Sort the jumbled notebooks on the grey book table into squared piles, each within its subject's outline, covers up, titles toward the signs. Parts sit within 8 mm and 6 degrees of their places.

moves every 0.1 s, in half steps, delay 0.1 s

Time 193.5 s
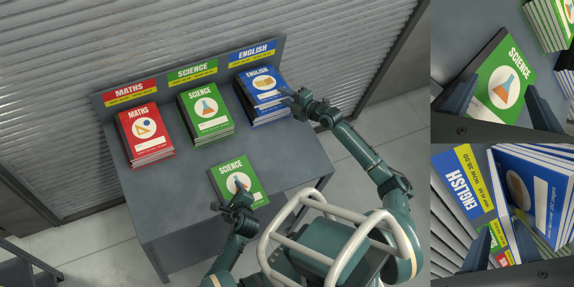C564 R561819455431534564513593465037e644808360 L520839370488571569551445565066e493835275

R504530488486500496500 L530506534517526440500
R506534486486500496500 L528504530533514438500
R506528488486500494500 L522506522541500446500
R504516488486500494500 L514508514540490456500e519508430
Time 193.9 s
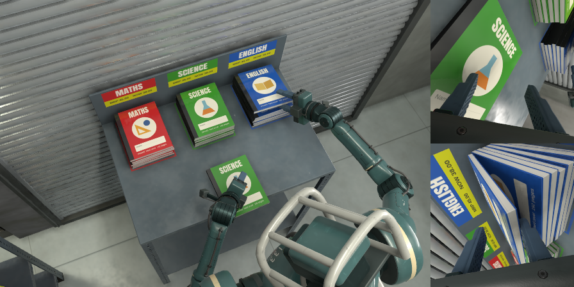C564 R562825452433543560516588455046e644808360 L527840378530562573535422551066e490834272

R506508484486500496500 L506514506526490474500e519504450
R508504480488500496500 L500518500e506500478
R508500478492500496500 L500512496e500500490
R506498480 L502508492e502502490
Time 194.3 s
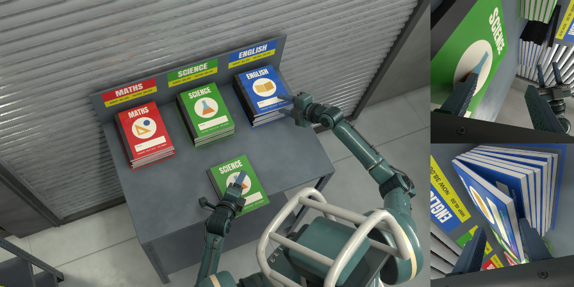C564 R563828449435551556519582447046e645807360 L529842380537539584516408536065e493835262

R498502502 L504508490
R492502522 L504506488
R492500520 L504496490
R496500508 L502486482500500500492
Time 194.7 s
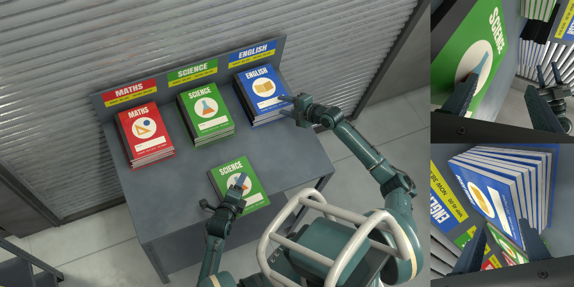C564 R563827449435553555520581446046e645807361 L529842379537539585515408536065e493835261

L501482444512496496500
R500500500 L497490400524492492478
L497504378530490488500
L499514380530490488500
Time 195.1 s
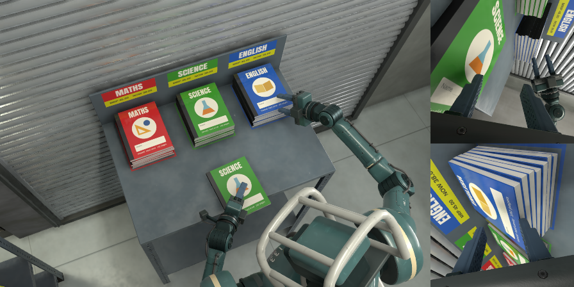C564 R562827450435553555520581445046e644807361 L529839367535531588512405529048e493833246

L501512424520492492500
Le508486470
L500504500502500500487
L500524488510496496500
